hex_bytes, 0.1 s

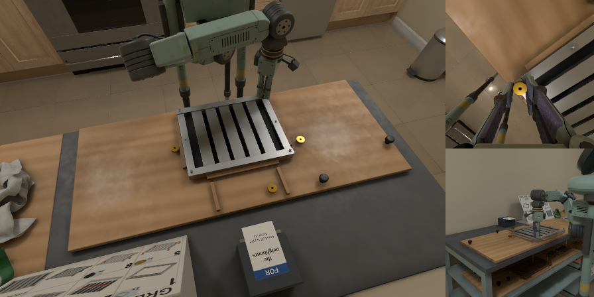R 139 607 638, 0 100 0, -41 1 -91, 23. Base. Camera 1556, -1 84 55, 100 1 0

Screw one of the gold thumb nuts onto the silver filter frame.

80080080080980AA7CE10800800800
